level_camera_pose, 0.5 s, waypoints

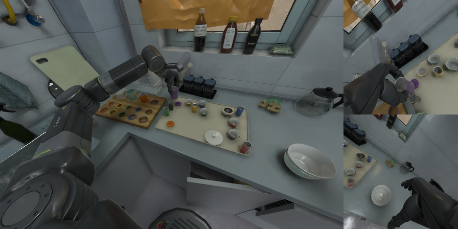R 412 219 99, 0 100 0, 52 0 85, 96, tips 15 -12 123, 21 106 124, 4 106 125, -13 107 122, -28 104 102. L -19 342 536, 1 100 0, -47 0 -88, 37, tips 15 -21 124, 24 -73 125, 6 -73 125, -10 -43 56, -22 -42 51. Base. Head 32 37. Camera 1272, -6 70 71, 100 8 0
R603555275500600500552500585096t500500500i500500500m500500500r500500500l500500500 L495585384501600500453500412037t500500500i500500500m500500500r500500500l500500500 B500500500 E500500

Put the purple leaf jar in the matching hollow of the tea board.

R603554275500600500552500586096 L467590392501600499463500407022t501486497i500508499m500506499
